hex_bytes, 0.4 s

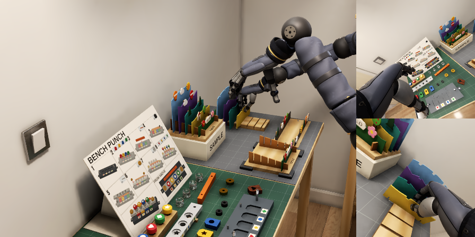R 260 855 1881, -19 98 8, -90 -21 37, 0, tips 15 41 124, 20 55 125, 4 54 125, -13 52 122, -28 52 109. L 194 497 1178, 0 100 0, 89 0 -45, 96, tips 15 12 123, 21 -106 124, 4 -106 125, -13 -107 122, -28 -104 102. Base. Camera 929, -2 43 90, 100 4 0

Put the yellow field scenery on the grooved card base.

A3765461A8778097D3FFF8008008007FE7F37FF7FF7F07FD800800800800800800800800800800800800000800800800800800800800800800800800800800800800800800800
